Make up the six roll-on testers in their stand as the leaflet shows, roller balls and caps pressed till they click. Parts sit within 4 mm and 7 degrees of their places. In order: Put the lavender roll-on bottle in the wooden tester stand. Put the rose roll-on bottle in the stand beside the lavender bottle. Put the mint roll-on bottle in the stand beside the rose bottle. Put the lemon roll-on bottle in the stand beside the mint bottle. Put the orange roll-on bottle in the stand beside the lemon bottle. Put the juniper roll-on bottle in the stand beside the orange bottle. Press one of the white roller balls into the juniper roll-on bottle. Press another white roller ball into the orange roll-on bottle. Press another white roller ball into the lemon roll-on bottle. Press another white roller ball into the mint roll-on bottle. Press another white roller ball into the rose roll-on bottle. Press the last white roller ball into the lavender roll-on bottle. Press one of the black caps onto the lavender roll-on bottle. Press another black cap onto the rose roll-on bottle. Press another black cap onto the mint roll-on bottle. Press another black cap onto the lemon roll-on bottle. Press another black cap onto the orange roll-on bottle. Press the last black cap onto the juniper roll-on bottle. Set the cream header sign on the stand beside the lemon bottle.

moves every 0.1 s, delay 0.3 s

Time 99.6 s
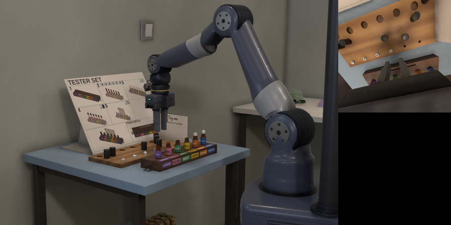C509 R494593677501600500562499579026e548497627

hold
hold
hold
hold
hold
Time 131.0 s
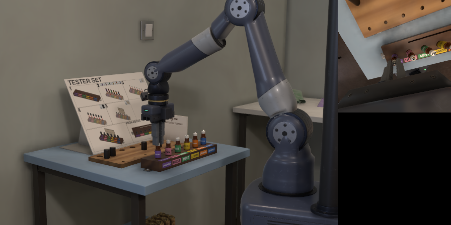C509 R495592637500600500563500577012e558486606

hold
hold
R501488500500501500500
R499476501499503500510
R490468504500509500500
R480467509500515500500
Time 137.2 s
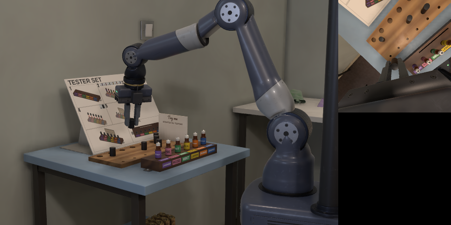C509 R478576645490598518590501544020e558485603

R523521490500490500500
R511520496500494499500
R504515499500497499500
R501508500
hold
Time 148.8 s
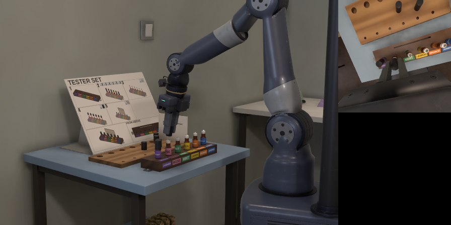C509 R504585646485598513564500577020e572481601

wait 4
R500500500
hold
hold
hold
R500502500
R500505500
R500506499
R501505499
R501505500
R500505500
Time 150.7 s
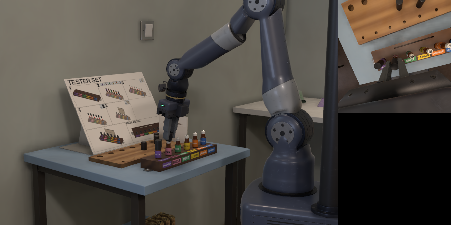C509 R504589646485598513564500577020e570482602

R500505500
R500504501497500496500
R499502501493500492500
R499502501491500490500
R499502501492500490500
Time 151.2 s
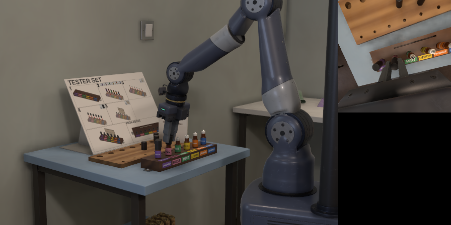C509 R504592646487599511564500577020e568482604

R500503501495500494500
R500505500
R501506500
R501506500
R501508500
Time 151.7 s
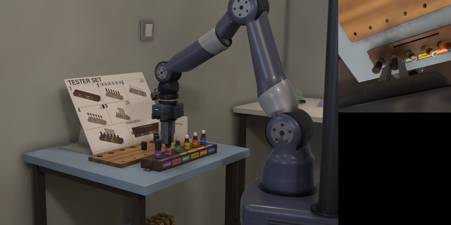C509 R503594646500600500564500577020e560485609

R500499500
hold
hold
hold
hold
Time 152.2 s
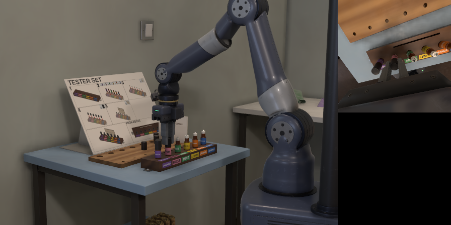C509 R503594647500600500564500577020e560485609

hold
R501499500500500500516
hold
hold
hold
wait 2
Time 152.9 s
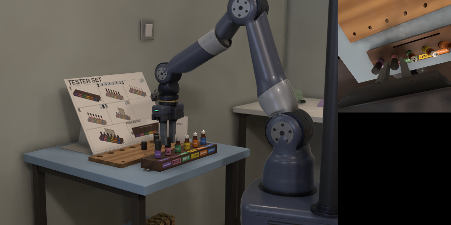C509 R503594647500600500564500577036e560485609

R501488499
R500476501
R495466509
R489462519
R483472532500499500500
R477485542
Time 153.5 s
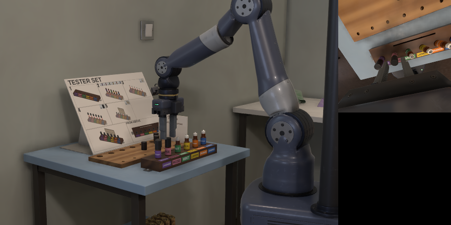C509 R502585648499600500564500577036e563484607

R474499546
R474508546500499500500
R475518545
R477525541501499500500
R482529532501499500500
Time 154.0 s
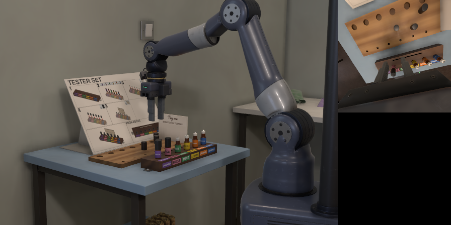C509 R490578669500600500563500578036e552492620

R487530522
R494524511
R498518504
R501508500
R501503499
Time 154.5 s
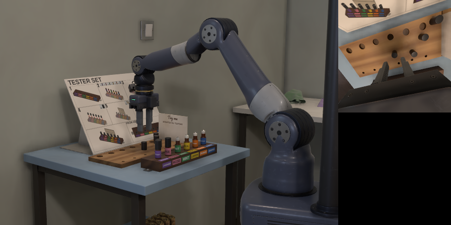C509 R482593685500600500562500579036e541505632

hold
hold
hold
hold
R501499499
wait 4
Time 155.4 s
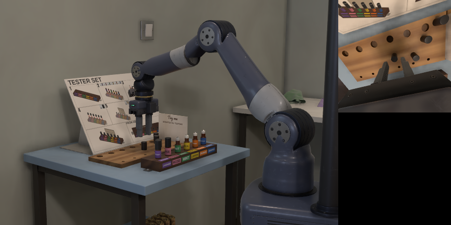C509 R482595684500600500562500579036e540505633

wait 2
R501508500
R501516499
R500520499
R500518500
R501516500
R501510500
R501504500
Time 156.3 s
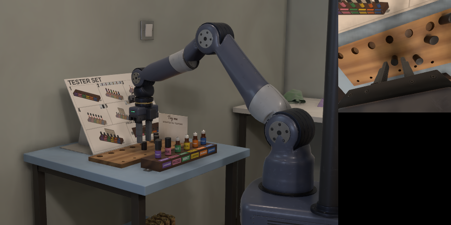C509 R481603684500600500562500579036e538508634

hold
R501499499
R500499499500499500464
hold
R501499500500500500500
hold
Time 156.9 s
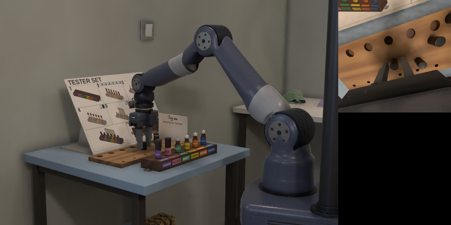C509 R481606684500600500562500579035e538509635

hold
hold
R501488499501500501500
R503475497502500503500
R510464491504501505500
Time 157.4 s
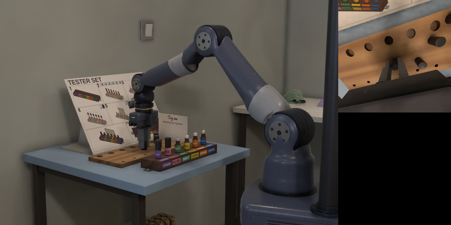C509 R481606684500600500561500579020e538509635

R518459484505501507500
R523460479506500508500
R527464476506501507500
R530468472504501505500
R533472469502501503500
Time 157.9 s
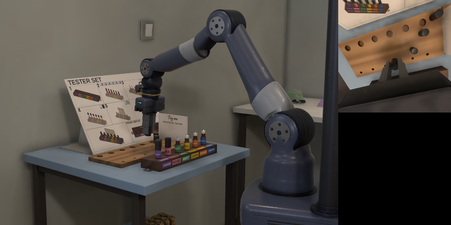C509 R488588678490599508562500578020e551494623

R536483468
R536494467
R531507472
R523517480
R512520489499501500500
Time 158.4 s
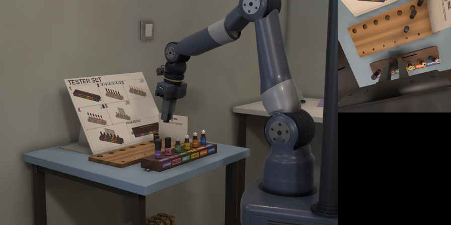C509 R506577661484598513563500578020e572481605

R504516496500501500500
R501509500
hold
hold
hold
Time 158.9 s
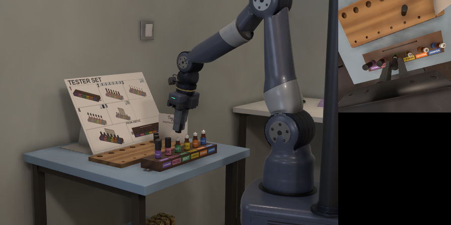C509 R512585656485598513564500577020e574481602

hold
R500500500
hold
hold
R500500500
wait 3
R500502500
R500505500
R500506500
R501505500
R500505500
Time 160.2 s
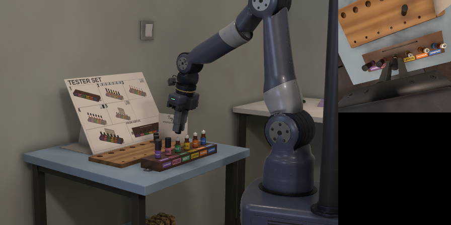C509 R512585656485598513564500577020e574481603

R500505500
R500506500
R500505500
R501504499
R502504499
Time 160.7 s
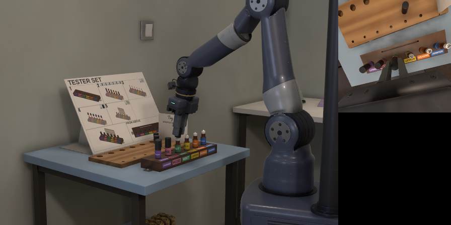C509 R512589656485598513564500577020e572481604

R501505500
R500505500499500499500
R500503501496500495500
R499502501493500492500
R499502501492500490500
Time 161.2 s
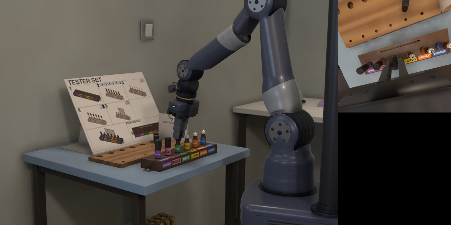C509 R512591655485598513564500577020e571482605

R499502501493500491500
R499504501495500495500
R500505500498500498500
R501505500
R501505499
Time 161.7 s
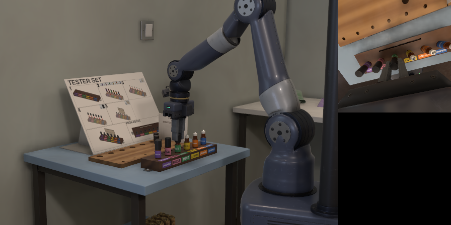C509 R511593656499600501564500577020e563485612

R501508499
R500500500
R500499500
hold
hold
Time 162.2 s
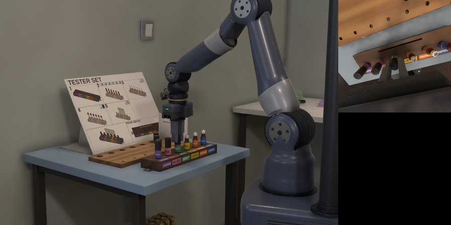C509 R511594656500600500564500577020e563485612

hold
hold
R501499500500500500516
hold
hold
hold
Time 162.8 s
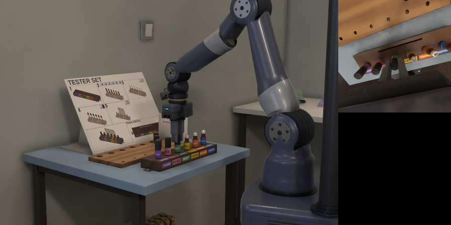C509 R511594656500600500564500577025e563485612

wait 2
R501488499
R500475501
R498465511
R496462524500499500500
R494472538
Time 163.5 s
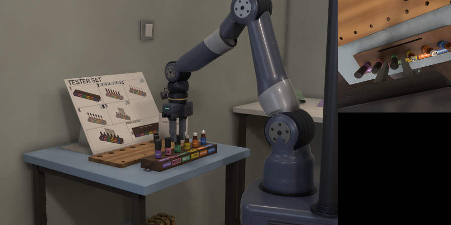C509 R511591656500600500564500577036e565484610

R491486548500499500500
R490500553
R490509553
R490517552501499500500
R491523547
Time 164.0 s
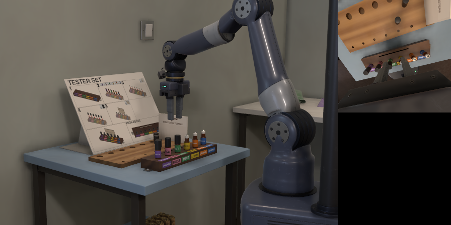C509 R508577674500600500563500578036e561488620

R493529537
R495531526500499501500
R497525514
R500518505501500500500
R500509500
